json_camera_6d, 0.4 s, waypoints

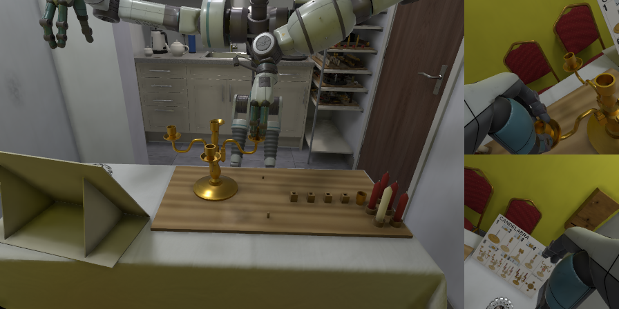R -470 -345 835, -1 89 46, -16 45 -88, 119, tips 21 -14 152, 30 130 154, 6 130 155. L 79 -79 875, -3 89 45, 3 -45 89, 18, tips 22 -38 153, 33 -75 154, 9 -77 154. Base. Camera 565, 1 -89 -46
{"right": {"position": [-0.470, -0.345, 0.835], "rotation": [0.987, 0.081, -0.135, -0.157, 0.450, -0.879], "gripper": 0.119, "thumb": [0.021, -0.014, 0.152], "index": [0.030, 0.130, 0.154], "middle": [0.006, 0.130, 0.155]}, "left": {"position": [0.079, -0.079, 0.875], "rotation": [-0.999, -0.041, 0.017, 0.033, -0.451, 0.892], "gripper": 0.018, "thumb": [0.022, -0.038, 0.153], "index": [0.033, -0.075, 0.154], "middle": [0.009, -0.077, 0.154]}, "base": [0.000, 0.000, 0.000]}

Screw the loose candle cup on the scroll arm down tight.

{"right": {"position": [-0.470, -0.345, 0.835], "rotation": [0.987, 0.083, -0.134, -0.158, 0.451, -0.878], "gripper": 0.119, "thumb": [0.021, -0.014, 0.152], "index": [0.030, 0.130, 0.154], "middle": [0.006, 0.130, 0.155]}, "left": {"position": [0.083, -0.079, 0.876], "rotation": [-0.661, -0.368, 0.654, 0.750, -0.277, 0.601], "gripper": 0.001, "thumb": [0.024, -0.064, 0.144], "index": [0.032, -0.063, 0.150], "middle": [0.008, -0.063, 0.148]}, "base": [0.000, 0.000, 0.000]}
